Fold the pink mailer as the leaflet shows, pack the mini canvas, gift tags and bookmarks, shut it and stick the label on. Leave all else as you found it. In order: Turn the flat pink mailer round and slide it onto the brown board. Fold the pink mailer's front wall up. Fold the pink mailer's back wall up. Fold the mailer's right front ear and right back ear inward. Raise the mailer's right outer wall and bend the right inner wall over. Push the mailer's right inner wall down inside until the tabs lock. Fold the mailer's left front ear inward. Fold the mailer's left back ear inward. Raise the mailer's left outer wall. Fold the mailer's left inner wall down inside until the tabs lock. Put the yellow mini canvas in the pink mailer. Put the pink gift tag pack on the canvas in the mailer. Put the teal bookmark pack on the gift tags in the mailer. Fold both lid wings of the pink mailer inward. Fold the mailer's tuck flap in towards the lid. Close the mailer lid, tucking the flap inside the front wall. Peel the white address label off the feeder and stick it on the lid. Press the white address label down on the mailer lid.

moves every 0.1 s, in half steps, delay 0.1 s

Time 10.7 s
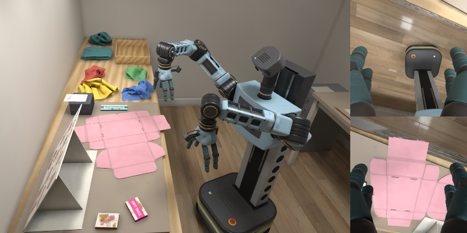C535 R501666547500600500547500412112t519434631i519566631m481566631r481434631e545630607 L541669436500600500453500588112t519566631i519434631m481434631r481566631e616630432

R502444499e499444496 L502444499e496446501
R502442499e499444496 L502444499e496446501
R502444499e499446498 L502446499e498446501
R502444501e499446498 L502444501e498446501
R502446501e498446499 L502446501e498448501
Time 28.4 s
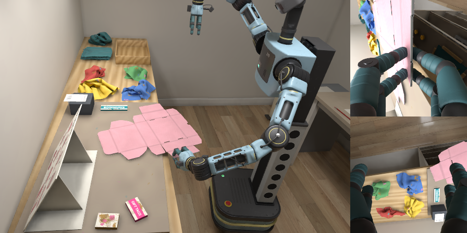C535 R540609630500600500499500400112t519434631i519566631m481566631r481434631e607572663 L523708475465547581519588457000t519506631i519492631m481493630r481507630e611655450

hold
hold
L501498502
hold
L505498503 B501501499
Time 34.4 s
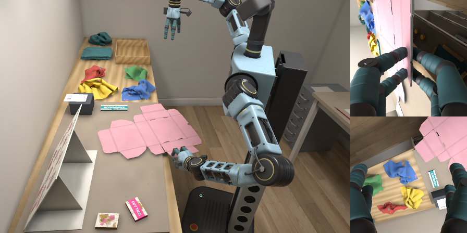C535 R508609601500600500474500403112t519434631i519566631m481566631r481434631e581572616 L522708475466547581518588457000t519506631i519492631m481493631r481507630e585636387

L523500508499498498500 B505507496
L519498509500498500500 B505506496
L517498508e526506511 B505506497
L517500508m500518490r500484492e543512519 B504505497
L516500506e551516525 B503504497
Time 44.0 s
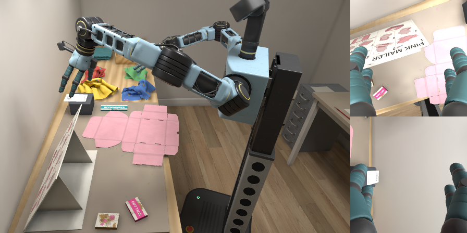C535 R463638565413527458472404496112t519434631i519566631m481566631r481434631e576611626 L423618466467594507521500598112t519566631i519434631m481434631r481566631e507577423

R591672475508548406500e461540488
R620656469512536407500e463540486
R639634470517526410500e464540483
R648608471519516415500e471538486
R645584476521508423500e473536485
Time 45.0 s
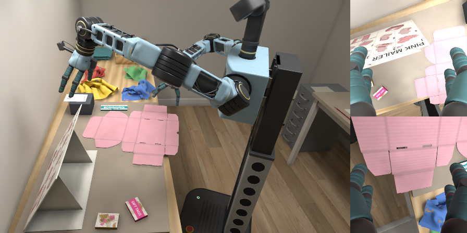C535 R507683558474596497404474504112t519434631i519566631m481566631r481434631e567624621 L423618465467594507521500598112t519566631i519434631m481434631r481566631e507577423

Re493506496
hold
hold
hold
hold
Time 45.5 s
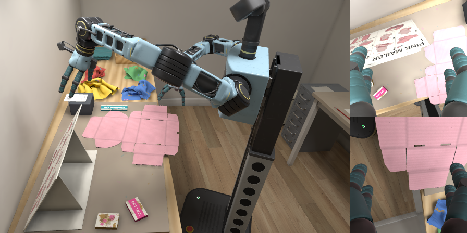C535 R513684558483599501402483502112t519434631i519566631m481566631r481434631e566626621 L423619465467594507521500598112t519566631i519434631m481434631r481566631e507577423

hold
hold
R504498499
hold
hold
R502498501
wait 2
R504506491499500504500t500501501i500498501m500498501r500502501 L537518477505508503500t500499501i500502501m500502501r500498501
R506512484500500506500t500507502i500490503m500490503r500510503 L572540454512516505500t500495502i500507503m500508503r500493503
R507516475500498508500t500504500i500496500m500496500r500504500 L600556435516524506500t500496500i500504500m500505500r500496500
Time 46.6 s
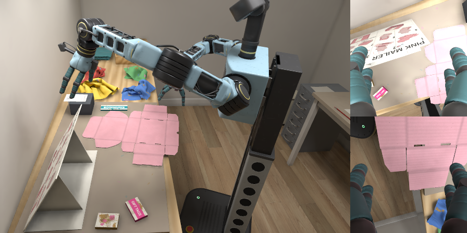C535 R513685558482598500402482502112t519436632i519564632m481564632r481436632e566626621 L427621463466593510525499597112t519565632i519436632m481436632r481564632e511578415

R508516471501500510500t500503499i500497499m500497499r500503499 L612562428519528507500t500497500i500504501m500505501r500495501
R509518472501500510500t500501498i500500498m500500498r500500498 L613566431519530507500t500499498i500500498m500500498r500499498e583604363
R507520475499500511500t500503499i500498499m500498499r500502499 L612572440518530505500t500497499i500501499m500502499r500499499e587630379
R506518477499500511500t500505500i500496500m500496500r500504500 L608580450518530505500i500502499r500499499
R506518477499498511500t500506500i500495500m500495500r500505500 L605590459518530505500t500495500i500503499m500503499r500497499
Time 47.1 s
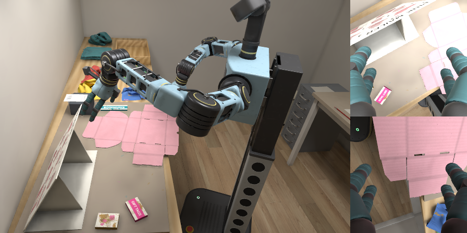C535 R514688552475597501403475502103t519441631i519559631m481559631r481441631e565629619 L447633450464589527542489590104t519560631i519439632m481440632r481560632e525593391

R508518477501500510500t500505500i500496500m500496500r500504500 L598600471520530503500t500495500i500504499m500504499r500496499
R509518474501500510500t500505500i500496500m500496500r500504500 L592610486521532500500t500495500i500504500m500504500r500496500
R507518475501500510500t500505500i500496500m500496500r500504500 L582618501521532500500t500495500i500505500m500505500r500495500
R507520475498500509500t500505500i500496500m500496500r500504500 L570624513521530500500t500495500i500505500m500505500r500495500
R508518477498498509500t500505500i500496500m500496500r500504500 L564626521520528498500t500496500i500505500m500505500r500495500e564572504
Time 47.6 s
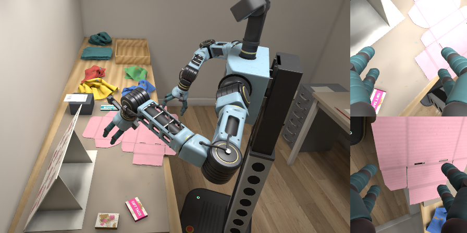C535 R515692547468595501405468502087t519450631i519553631m481553631r481447631e562633617 L467658447471582549562478575090t519552631i519446631m481447631r481554631e547629381

R508518477498498509500t500505500i500490500m500490500r500510500 L560626526518528499500t500495500i500505500m500505500r500495500e554552505
R510518478501500510500t500505500i500496500m500496500r500504500 L558626527518528499500i500505500m500505500r500495500e545540505
R510516476501500510500t500505500i500491500m500491500r500509500 L556628527518528499500e537534506
R510516478501500510500t500505500i500496500m500496500r500504500 L556628527518528499500t500493501i500511501m500511501r500489501
R510516478499500511500t500505500i500496500m500496500r500504500 L554624534516524499500t500498500i500502500m500503500r500498500
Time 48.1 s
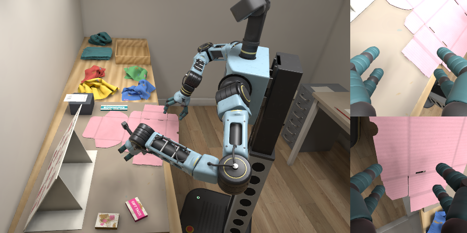C535 R517696542462593501407462501073t519456631i519545631m481545631r481455631e561636615 L478682452482575563574469559079t519547631i519452631m481452631r481548631e555637382

R511516480499500511500t500505500i500496500m500496500r500504500 L545600562502510493500t500493500i500510500m500510500r500490500
R511516480499500511500t500505500i500496500m500496500r500504500 L535572592486494487500t500501500i500499500m500499500r500501500e433490507
R515518475500500515500t500505500i500496500m500496500r500504500 L523542614469478480500t500501500i500500499m500499500r500500499e411516524
R518522470499500519500t500505500i500496500m500495500r500504500 L512520626458466479500t500502500i500498500r500503500e407570561
R525524465501498525500t500504500i500496500r500504500 L500506635452460479500e404618607
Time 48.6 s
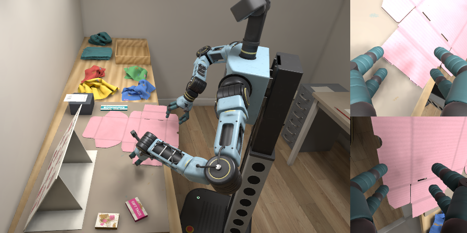C535 R519700537453588501412453501059t519464631i519539631m481539631r481461631e559642611 L486701471490582556570466563071t519544631i519457631m481457631r481543631e545643387

R531526462500498529500t500505500i500495500m500495500r500505500 L494498643448456480500
R534526461501498531500i500495500m500495500r500505500 L494494650448456480500
R537524462499500532500t500505500i500495500m500495500r500505500 L495494654448456480500
R537524462499500534500i500495500m500495500r500505500e501548462 L497496653446456478500
R537522464499500532500i500495500m500495500r500505500e501544460 L499500646448458478500
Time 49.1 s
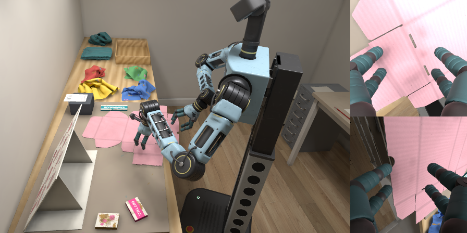C535 R525705529435576501424435501046t519471631i519533631m481533631r481467631e559652604 L484702499493598520540484590071t519544631i519456631m481456631r481544631e523665423

R528516473499500523500t500505500i500492499m500492499r500508499 L503516616458468483500
Rt500510498i500485497m500485497r500515497 L505536576474480491500
Rt500499500i500499500m500499500r500501500 L505538538
L504526513496496499500
Rt500494501i500506501r500494501
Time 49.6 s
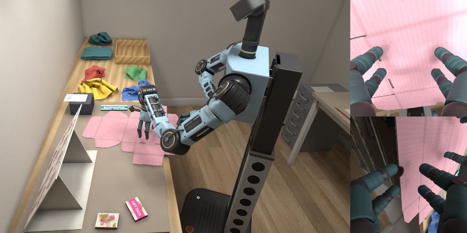C535 R528707526428569500431428501035t519474631i519525631m481525631r481475631e560656600 L484708515500600499526501597071t519544631i519456631m481456631r481544631e517665447

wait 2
R502498499
hold
L502500499
L502510499
L502522501
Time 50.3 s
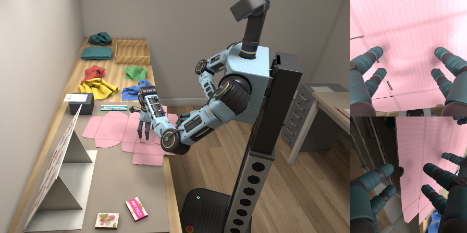C535 R528707526428569500431428501041t519472631i519528631m481528631r481472631e560656600 L484708515500600499525501597071t519544631i519456631m481456631r481544631e517666448

L502530501
L502534501
L502530501
L502528499500500500500
hold
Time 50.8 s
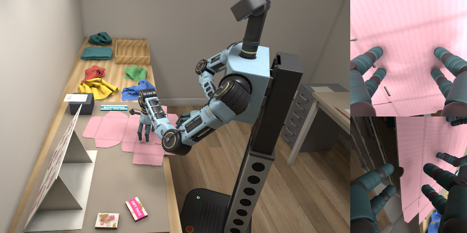C535 R528707525428569500431428501041t519472631i519528631m481528631r481472631e560656600 L484712516499600500526500597071t519543631i519456631m481456631r481544631e518666448

hold
L501526498t500502500r500501500
hold
Li500501500
Lt500503500
hold
Lr500501501
R494510502 Lr500501501
R484532503
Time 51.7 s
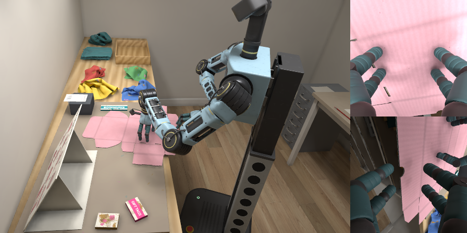C535 R528707525428569500431428501041t519472631i519528631m481528631r481472631e560656600 L484712516500600500526500597071t519543631i519456631m481456631r481544631e518666448

R470542505 Lt500503500
R453530503500500500500
R445502504501500498500 Lr500502501
R444468502500500492500e473472506 Lt500504501i500501501
R447446503499500482500
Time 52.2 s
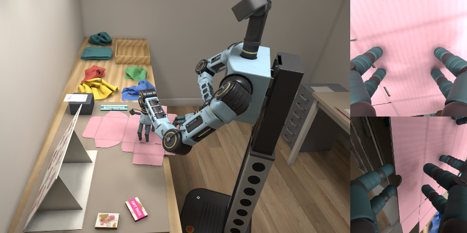C535 R520710526429570501430429501041t519471631i519528631m481528631r481471631e558655600 L484712516500600500526500597071t519543631i519456631m481456631r481544631e518666448

R447440503500500471500 Lm500500502
R447444503499500463500t500502500
R446456501498500459500i500496499m500496499r500505499 L502528499t500504500
R446468501498500457500t500508499i500490498m500489498r500512498
R444478502498500457500t500513497i500483496m500482495r500519496 L502526499m500500501
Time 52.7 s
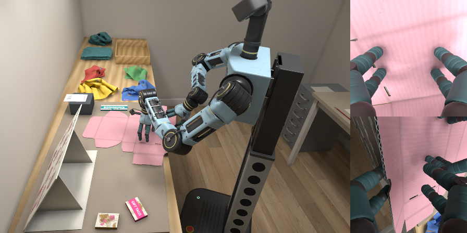C535 R511701526448586501414448501041t519469632i519525630m481525631r481468631e551647601 L484712516499600500526500597071t519543631i519456631m481456631r481544631e518666448

R444486502497500455500t500514496i500483495m500483495r500521495 Lr500502501
R442494500497500455500t500510498i500490498m500490498r500515497e462472476 Lt500505500
R456496500t500502500i500499500m500500501r500505499
R489500499499500496500t500495502i500508503m500507503r500495501
R523504500501500518500t500496501i500506502m500505502r500496501 Lt500498500i500504500m500504500r500497500
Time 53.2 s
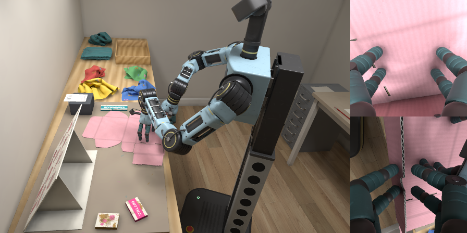C535 R503700527471596500404471502017t519478630i519512627m481512628r481479630e546643598 L484712516500600500526500597075t519547631i519456631m481456631r481544631e518666448

R543512498501500531500 Lt500491500i500512500m500512500r500489500
R550518500501500531500t500504499i500498500m500498500r500506499 Lt500486499i500520498m500520498r500480498
R549522498500500527500t500515496i500482494m500483493r500522493 Lt500485499i500522498m500522498r500479498
R546522499500500523500t500524491i500468484m500469483r500537483 Li500516499m500517499r500484499
R541520496501500518500t500526488i500465477m500465477r500539477 Lt500496500i500505500m500508500r500493500
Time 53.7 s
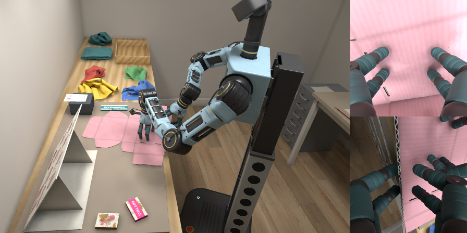C535 R512703527452588501412452502000t519487627i519504625m481503625r481488627e551647601 L484712516500600500526500597052t519537630i519469630m481464630r481534630e518666448

R530514497500500515500t500516492i500478484m500477484r500528482 Lt500501501i500497501m500502501r500500501
Rt500510495i500485490m500484490r500522487 Lt500503501i500494501m500499501r500503501
R510502497t500508497i500489494m500488493r500519490 Lt500504501i500492501m500498501r500504501
Rt500506498i500492496m500491495r500516492 Li500491501m500496501r500506501
Rt500513494i500483489m500482488r500526484 Lt500505500i500490501m500495501
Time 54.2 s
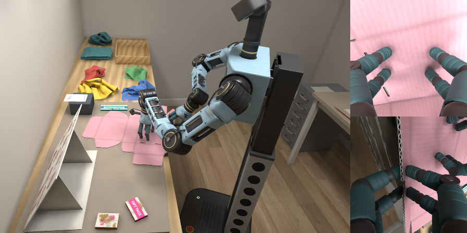C535 R515705526446584501416446502000t519488627i519502625m481502625r481488628e554649601 L484712516500600500526500597052t519537631i519468630m481464630r481534630e518666448

Rt500515492i500480485m500479485r500529481 Lr500507501
Rt500515491i500479484m500478484r500529480 Lt500506501i500491501m500494501r500508501
Li500491501
Rt500515492i500479485
Li500491501
Lm500493501r500508501
Ri500480485
hold
Lt500505500
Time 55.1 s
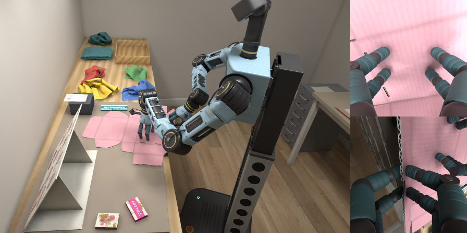C535 R516705526446584501416446502000t519489627i519502624m481502625r481489628e554649601 L484712516500600501526500597056t518538631i519466630m481464630r481535631e518666448

L500520494
L496486485
L490444474501500498500i500491501
L483416455517500493500t500501500i500494500
R504498499 L476410440535498485500t500496500i500502500m500503500r500498500
L471424423551496481500t500496500i500506500m500506500r500494500
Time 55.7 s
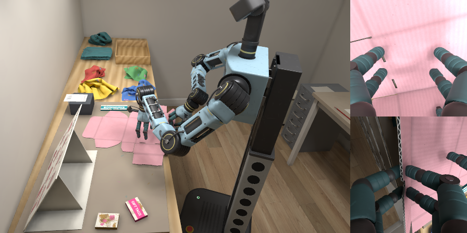C535 R515705526447585501415447502000t519489627i519501624m481502624r481489628e553649601 L482704512502600505525495597069t518543631i519458631m481458631r481542631e517666445

L465434415560496476500i500503500m500503500r500497500
R499490498497500497500 L460442412564496475500t500499500r500500499
R498478499494500495500e495484510 L459448410564496475500t500495500i500506500m500506500r500494500
R496468499492500494500 L457462410564496475500t500496500i500503500m500503500r500497500
R494464500491500492500i500481486r500529479 L455478411564496475500t500495500i500505500m500505500r500495500
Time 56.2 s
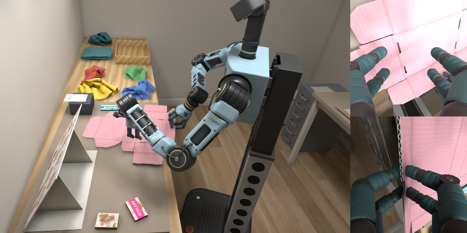C535 R515702526449586499414449503000t519489627i519501624m481501624r481489628e553647602 L474690494519585549517448583056t518536631i519465631m481464631r481536631e524666425

R494462500490500493500 L454500413564494475500t500495500i500505500m500505500r500495500
R494462502490500493500 L452520414564494475500t500491500i500505500m500505500r500495500
R496462501490500493500 L451536417564494475500t500495500i500505500m500505500r500495500
R496462499490500493500 L450548423562494478500t500495500i500505500m500505500r500495500
R496462499490500493500 L455560453555494480500t500497500i500505500m500505500r500495500
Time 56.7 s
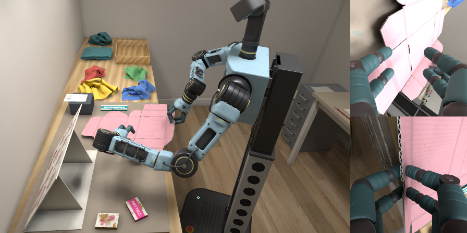C535 R514694526454588493411454507000t519489627i519502624m481501624r481489627e553644605 L464694477529550582502414551042t518529631i519470631m481470631r481530631e524666423

R494462500491500492500 L461568488542496486500t500496499i500505499m500505499r500495499
R496472501 L478552511524498491500t500498500i500503500m500503500r500497500
R499484502495500497500 L491530513t500496499i500507498m500507498r500493498
L500510506502500499500t500500501i500501500m500501500r500499500
Li500499500
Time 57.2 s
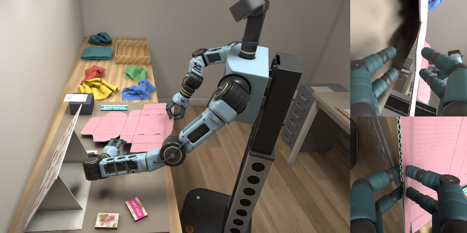C535 R513689526457590489410458509000t519489627i519502624m481501624r481489627e553642606 L459702476530530590495406533031t518524631i519477630m481477630r481523630e515661430

hold
hold
L502504537502500499500
L502510570t500496499i500503500m500503500r500497500
Ri500481487m500479485r500530478 L504512593502502499500t500493498i500508498m500508498r500492498
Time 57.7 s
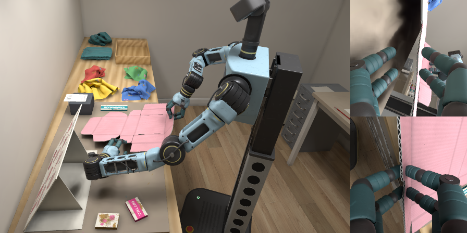C535 R513689526457590489410458509000t519489627i519502624m481501624r481489627e553642606 L459703478531530590495406533035t518525632i519475631m481475631r481525631e514661431

L506512598t500495499i500504500m500504500r500496500
L508512598500500500500t500499500i500501500m500501500r500499500
L508510591t500493498i500511497m500511497r500489497
L506508565t500485494i500522491m500522491r500478491
Lt500483493i500525489m500525489r500475489
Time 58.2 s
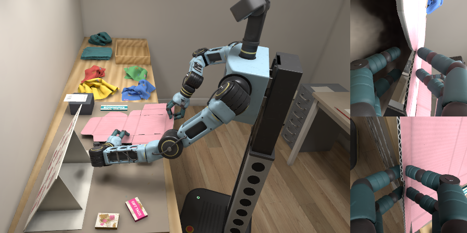C535 R513689526457589489410458509000t519489627i519502624m481502624r481489627e553642606 L459705497531530590495406533017t518517630i519484629m481484629r481516629e513662440

Lt500505502i500492503m500493503r500508503
Lt500508504i500491505m500493504r500507504
Lt500502502i500501501m500502501r500497501
L504500501t500491497i500513495m500515494r500485494
Lt500487495i500519491m500519491r500480491
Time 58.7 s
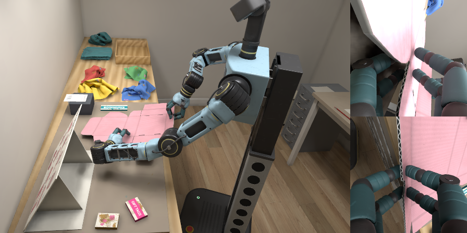C535 R513689526457590489410458509000t519489627i519501624m481502624r481489627e553642606 L459706500531530590495406533004t518512629i519492628m481492628r481510629e513662443

Lt500489496i500516492m500516492r500482491
Lt500485492i500524484m500524484r500472482
Lt500481489i500529478m500529478r500467476
Lt500482489r500468476
hold
Lt500483490
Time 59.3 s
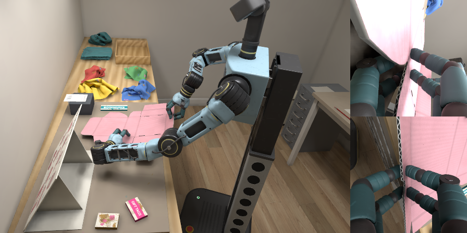C535 R513689526457590489410458509000t519489627i519502624m481502624r481489627e553642606 L459706500531529591494406532000t518508627i519495627m481495627r481508628e513662443

Lr500469477
hold
Ri500482488
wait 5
L504500501
hold
hold
hold
R503506495501500504500 L502496499502502520500
R502514491504500507500 L501494498503502539500t500484491m500529477
R500520487507500510500 L502492493506502555500
R500522485507500510500e486510481 L504490491507504558500
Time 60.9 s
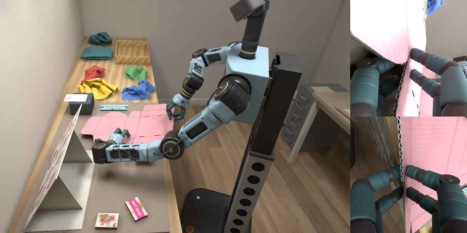C535 R513691525455589490411456508000t519489627i519502624m481502624r481489627e553642606 L459706500528532591506405531000t518508627i519495627m481495627r481508628e515664442

R499522484507500510500 L502492487509504560500
R496520480505498509500 L500492485509504558500e531518470
R493518477505500509500 L499494482509504558500
R490516474504500507500 L498496478508504556500
R490516472504500505500 L498498473508504556500
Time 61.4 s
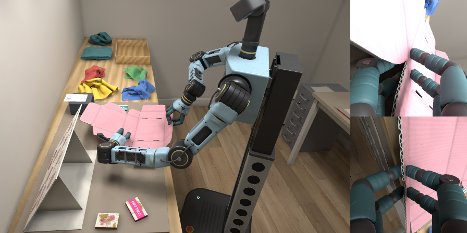C535 R512695521450586494414450506000t519489627i519502625m481502625r481489627e550645601 L458705497517536592544414526000t518507627i519494627m481495627r481508628e523669436

R489518470504500505500 L498498471506502557500
R487516468504500505500 L500498471506502555500
R487516468506500505500 L500500471506502555500
R486514467 L499502467507502552500
R483514463505500503500 L498504465507502552500
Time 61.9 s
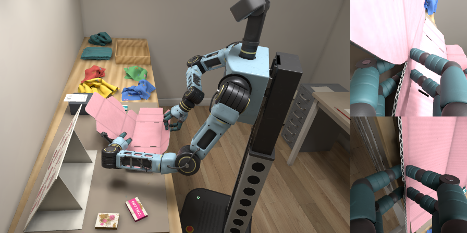C535 R508700514447585498415447504000t519489627i519502625m481502625r481490627e545649591 L457704490503536593576438521000t518507627i519495627m481495627r481508628e531672430

R482512461 L499506463507502552500
R483512463502500501500i500482488r500530477e479504458 L499506463505500553500
R487512470502500501500 L504508470504500551500
R491512478 L508508477504500549500i500529477r500468476
R493510483 L511512482502500549500
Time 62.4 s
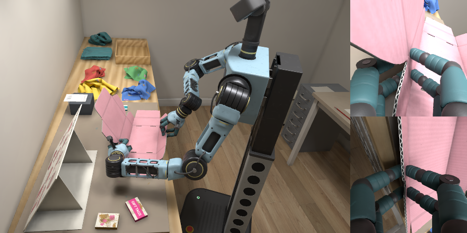C535 R505702508446584500416446502000t519489627i519502625m481502625r481490627e542650584 L457705484493532595592465519000t519507627i519494627m481496627r481509628e535674428

R491510484500498500500 L512518484502500549500
R491512484 L513522482500500550500t500483490i500529478m500526479
R491512482 L512528478499500548500
R491510482 L508530479499500538500
L505532482497500526500
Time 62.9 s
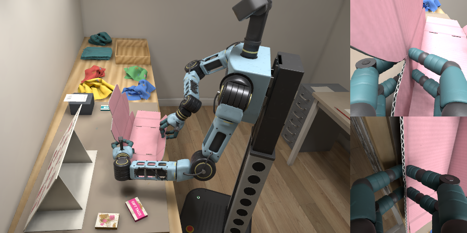C535 R505704507446584500416446502000t518489627i519502625m481502625r481490627e542651581 L459704483484526595598497518000t519506626i519493628m481497626r481511628e542676428

hold
L497534482496498507500
hold
Lm500526480
hold
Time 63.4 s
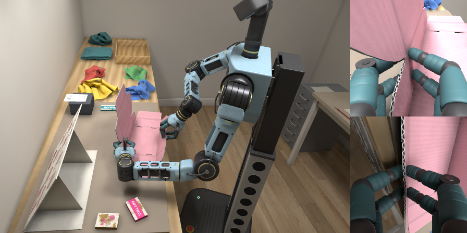C535 R505704506446584500416446502000t518489627i519502625m481502624r481489627e541651580 L460704483481525595598506518000t519506626i519493628m481497626r481511628e544677428

hold
R483500492500500500500t500509496i500487493m500485491r500524484 L497534482499500502500m500526479
R490504495t500507497i500490495m500487493r500522486 L490508495501500498500
Li500531476
hold
Ri500489494
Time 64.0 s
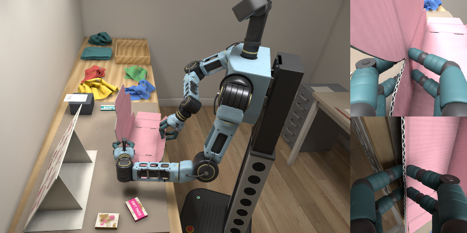C535 R504704505446584500416446502000t518489627i519503625m481502625r481489627e541652580 L459704482481525595598504518000t519505626i519493628m481497627r481511628e544677427

hold
R498502499502500499500t500506497i500492495m500490494r500517490 L500508500499500504500
R493496498t500502499i500497498m500496498r500506497 L499510498500500506500
R487492498502502499500t500499500i500501500m500501500r500499500 L502510499501500510500
R482488497t500497500i500503500m500503500r500497500 L502510499501498512500
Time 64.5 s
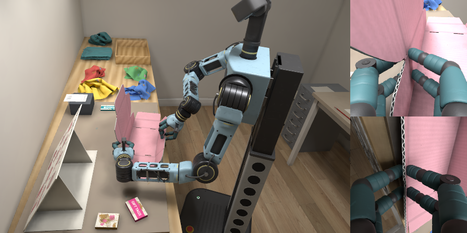C535 R504704505446584501416446502000t518488627i519503625m481502625r481488627e541652580 L460704482481525595598506518000t519505626i519493628m481497627r481510628e545677427

R479486498502504499500t500496500i500505500m500505500r500496500 L504512501501498512500
R471484500500504487500t500489502i500517504m500517504r500490502 L504512501501500512500
R461482501500502473500t500487503i500517505m500518505r500487503 L504512501501500512500
R452484501499502461500t500486504i500515505m500516505r500486504 L502512501501500510500
R446488501497500455500t500490503i500509503r500489503
